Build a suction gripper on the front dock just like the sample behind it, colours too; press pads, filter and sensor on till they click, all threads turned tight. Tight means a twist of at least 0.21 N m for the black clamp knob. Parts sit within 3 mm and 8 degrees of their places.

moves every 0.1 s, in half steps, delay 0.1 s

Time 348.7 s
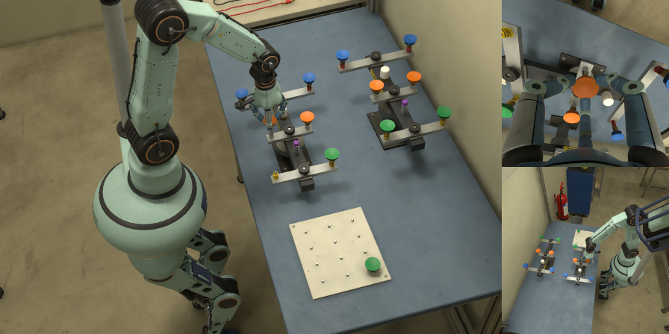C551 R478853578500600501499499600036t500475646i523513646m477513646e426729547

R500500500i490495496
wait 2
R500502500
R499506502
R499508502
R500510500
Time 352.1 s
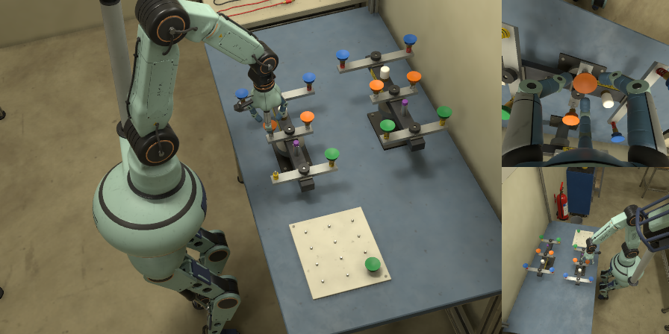C551 R478855578501600500499500600046t500469646i527516646m473515646e427730548

hold
Rt500511500i490494500m510495500
R501500498
Rt500505500i496498500m504498500
Rt500507497i491495496m509495496
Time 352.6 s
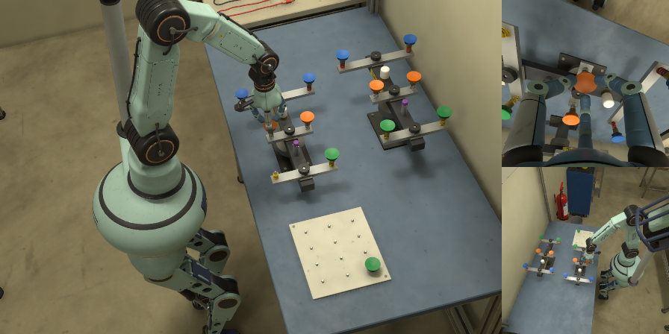C551 R478855578501600500499500600029t500478646i520511647m480511647e427730548

Rt500502500i497499500m503498500
R500504500t500509497i489494495m511494495
R500508500t500515493i481489489m519489489
R500510500t500498501i502501501m498501501
R500508500t500501500i498499500m502499500
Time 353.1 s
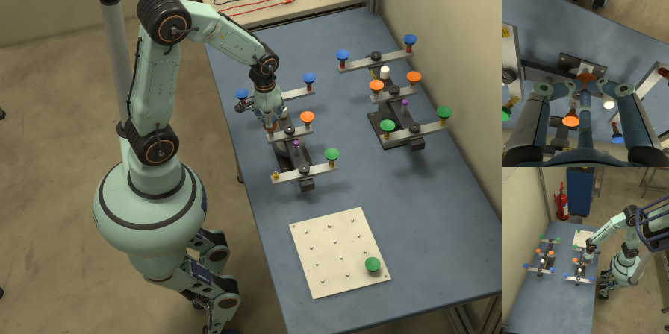C551 R478856578501600500499500600000t500490641i506503640m494503640e427730548

R500508500t500491505i510506506m490506506
R500510500t500492504i507504504m493504504
R500514500t500490505i508505504m492505504
R500512500t500488506i509505505m491505505
R500506500t500487506i510506505m490506505
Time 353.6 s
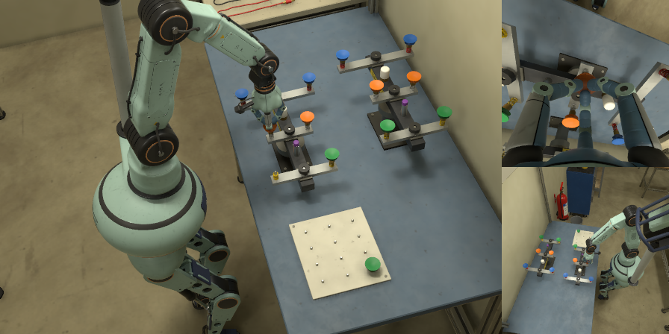C551 R478857578501600500499500600009t500488643i511506643m489506643e428730549

R500502500t500486506i511507505m490506505
Rt500486505i511507505m490506504
Rt500488504m492505503
hold
R500508500t500499500i508504503
